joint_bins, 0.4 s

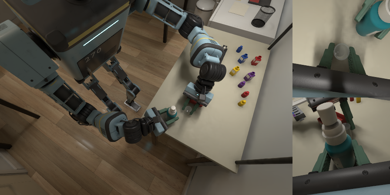R joints 42 3 -15 103 -120 68 -50, 521 5 841, 33 88 -34, 94 -35 0, 45. L joints 88 29 -63 86 82 -75 142, 564 72 831, 3 -50 -87, -100 -7 1, 30. Torso joints 389. Base. Camera 596 -216 1442, -33 31 -89, 76 65 -6

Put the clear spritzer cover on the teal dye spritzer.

128 128 128 128 128 128 128 78 135 128 132 132 133 119 132 57 128 128 128 128
